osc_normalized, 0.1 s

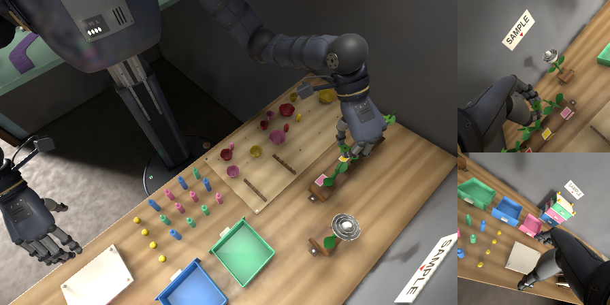R 430 -310 214, 0 0 -100, 100 0 0, 96, tips 15 -12 123, 21 106 124, 4 106 125, -13 107 122, -28 104 102. L 637 330 220, 0 4 -100, -99 14 0, 14, tips 14 -25 125, 24 -55 125, 6 -54 126, -10 -42 56, -22 -42 51. Base. Camera 772 -32 742, -48 21 -85, 54 84 -10

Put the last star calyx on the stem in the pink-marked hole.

[0.000, 0.000, 0.000, 0.000, 0.000, 0.000, -1.00, 0.000, 0.000, 0.000, 0.000, 0.000, 0.000, 0.000, 0.000, 0.000, 0.000, 0.000, 0.000, 0.000, 0.000, 0.000, 0.028, -0.020, -0.005, 0.017, -0.009, 0.012, 1.00, 0.000, 0.000, 0.000, 0.000, 0.000, 0.000, 0.000, 0.000, 0.000, 0.000, 0.000, 0.000, 0.000, 0.000, 0.000, 0.000, 0.000, 0.000]
